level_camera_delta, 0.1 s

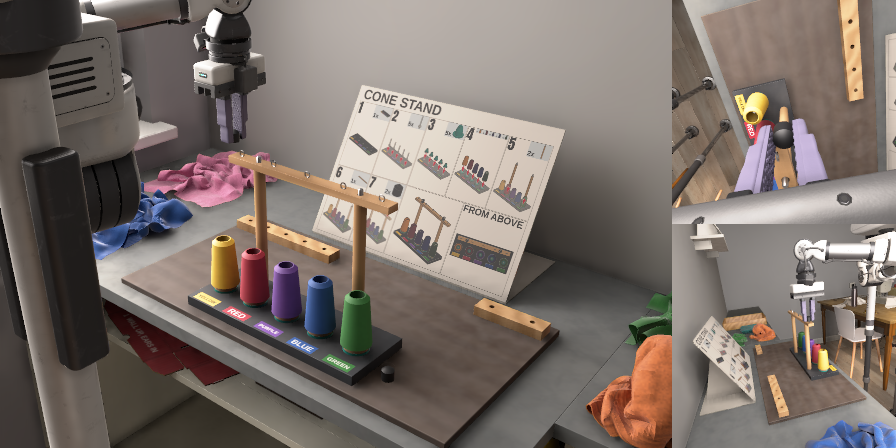R -162 406 1196, 0 100 1, 63 -1 77, 18. Base. Camera 687, 0 43 90, 100 -1 0

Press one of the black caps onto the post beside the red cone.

R531487461499500500482 B500500500
